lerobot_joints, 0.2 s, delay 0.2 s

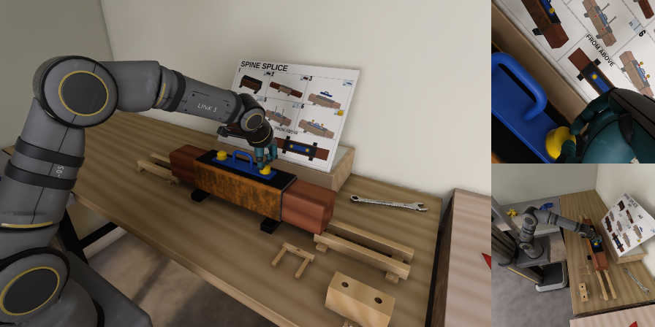R joints 2 26 -14 89 26 30 -30, 596 -80 967, 1 0 -100, 100 0 1, 3, tips 14 27 89, 15 49 90, 6 37 62. Torso joints 511. Base. Camera 18 -418 1348, 72 50 -48, 57 -82 -2
{"j1.pos": 1.7, "j2.pos": 26.3, "j3.pos": -13.5, "j4.pos": 89.1, "j5.pos": 26.3, "j6.pos": 30.4, "j7.pos": -30.4, "grip.pos": 4, "thumb_x.pos": 14.1, "thumb_y.pos": 27.2, "thumb_z.pos": 89.0, "index_x.pos": 15.5, "index_y.pos": 48.7, "index_z.pos": 89.9, "middle_x.pos": 5.6, "middle_y.pos": 36.8, "middle_z.pos": 61.8, "t1.pos": 511.0, "forward.pos": 0.0, "left.pos": 0.0, "turn_left.pos": 0.0}

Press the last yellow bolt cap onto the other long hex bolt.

{"j1.pos": 1.6, "j2.pos": 26.6, "j3.pos": -13.6, "j4.pos": 89.1, "j5.pos": 25.9, "j6.pos": 30.9, "j7.pos": -30.3, "grip.pos": 0, "thumb_x.pos": 15.1, "thumb_y.pos": 34.7, "thumb_z.pos": 86.5, "index_x.pos": 16.4, "index_y.pos": 40.8, "index_z.pos": 87.3, "middle_x.pos": 5.7, "middle_y.pos": 36.8, "middle_z.pos": 57.1, "t1.pos": 509.9, "forward.pos": 0.1, "left.pos": -0.1, "turn_left.pos": 0.0}
